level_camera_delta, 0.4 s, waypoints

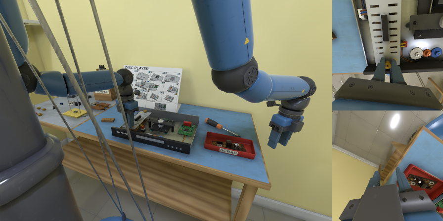R 439 364 481, 0 100 0, -95 0 -31, 46. L -174 372 633, 0 100 0, 83 0 -56, 18. Base. Camera 436, 0 43 90, 100 -1 0

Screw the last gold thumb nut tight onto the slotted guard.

R500500500 L499500499500496500515 B500500500
